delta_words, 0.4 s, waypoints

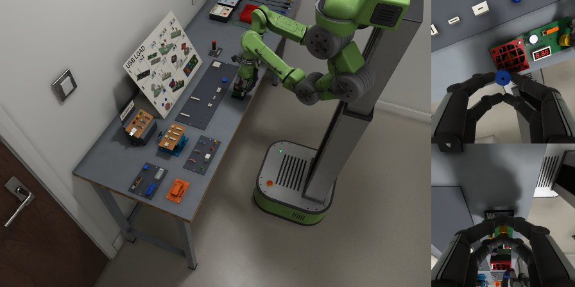R 163 1093 1227, -14 94 -33, 93 1 -37, 0, tips 18 -7 146, 18 6 146, -18 5 145, -18 -8 145. L 133 1065 1075, 0 100 0, 69 0 72, 20, tips 19 17 146, 18 -18 147, -18 -6 143, -18 7 143. Base. Camera 1997, 0 81 58, 100 1 0

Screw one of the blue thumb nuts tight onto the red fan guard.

R right 2 down 8 tipright 1t500503499i500496498m500497499r500503499 L right 4 away 10 ccw 31 open 7t500505500i500496500m500494501r500506501 B500500500
